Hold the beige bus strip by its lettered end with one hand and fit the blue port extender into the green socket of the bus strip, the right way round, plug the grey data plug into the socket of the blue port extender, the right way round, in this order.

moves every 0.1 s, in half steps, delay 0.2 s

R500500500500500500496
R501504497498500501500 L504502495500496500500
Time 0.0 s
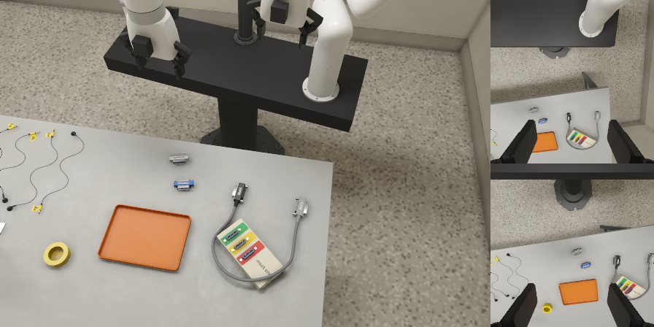C558 R450672425500600500595500467089e414624524 L520663440500600500594500467089e605633491

R502512495496498500486 L511504487497492499500
R504528486490492499500 L524512469494482497500
R505546477484488500491 L537522447490470494500
R506564465475484500500 L539536426489458492500
R509580458470482500500 L534544408486452492500
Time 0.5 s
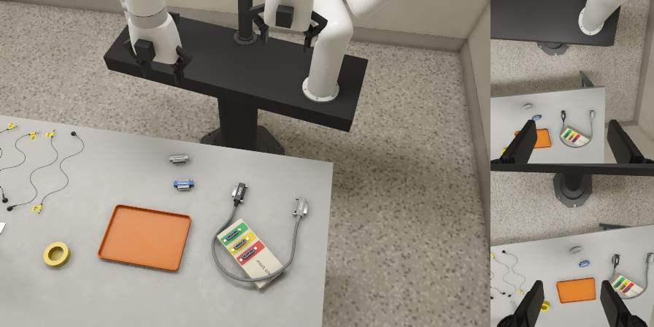C558 R450675423500600496596498471073e414624525 L523664436502600497597498476089e605634493

R509588454469482501500 L521550402484454493500
R509594450470482503500 L512554397483456494500
R512600448470482503500 L499556395482458496500
R509604447471484505500 L488556397483460498500
R510602449471484505500 L482558398483462498500
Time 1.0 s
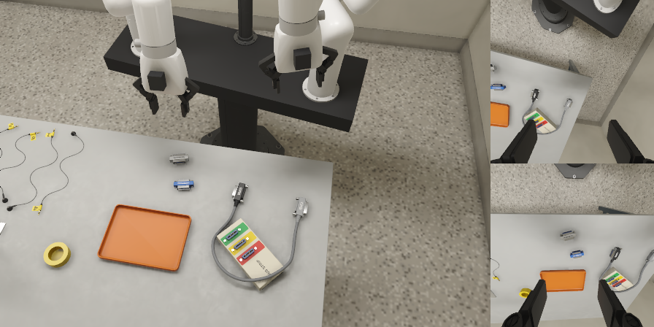C558 R453696412501596473599495486069e413623527 L529676412511599488598491516089e598629495

R511602450471484505500 L476558399481464499500
R509594454472484504500 L471560402481466499500
R510586460475486505500 L469560403482466501500
R508570468480490504500 L467562404483470503500
R506556478486492503500 L465560403485474502500
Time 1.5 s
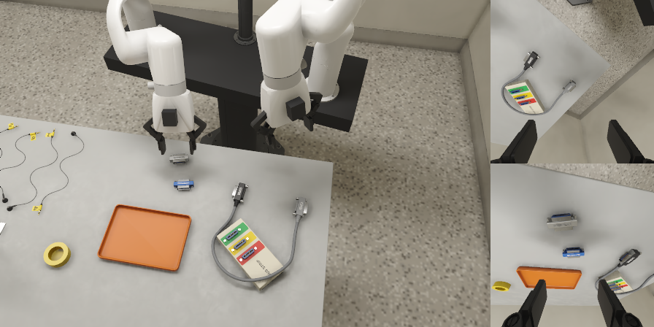C558 R455720399502588452600498500069e415627516 L524691387518596480588493547089e577622488

R503536485 L464562406488480502500
R501520490 L459562406489488501500
R502508495 L464564410494494501500
L461564409e399552437
L460570412
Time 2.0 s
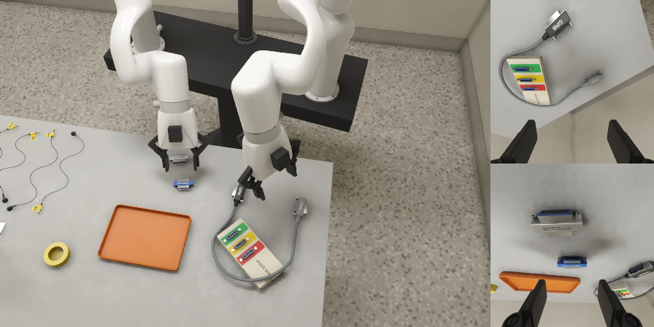C558 R456731395502584445600500505069e419632508 L516706364522594475577499563089e548624476

L464572415
L469568423
L474564432
L478554448
L487544459
